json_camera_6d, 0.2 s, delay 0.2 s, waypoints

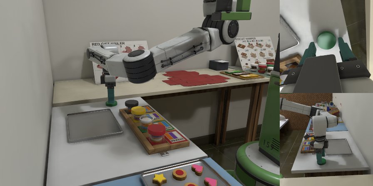R -140 26 1066, 0 96 29, -11 -29 95, 64. Base. Camera 372, -1 -96 -30
{"arm": {"position": [-0.140, 0.026, 1.066], "rotation": [-0.993, 0.038, -0.108, -0.115, -0.292, 0.949], "gripper": 0.064}, "base": [0.000, 0.000, 0.000]}

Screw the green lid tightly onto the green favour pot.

{"arm": {"position": [-0.140, 0.043, 1.071], "rotation": [-0.993, 0.038, -0.108, -0.114, -0.292, 0.949], "gripper": 0.064}, "base": [0.000, 0.000, 0.000]}
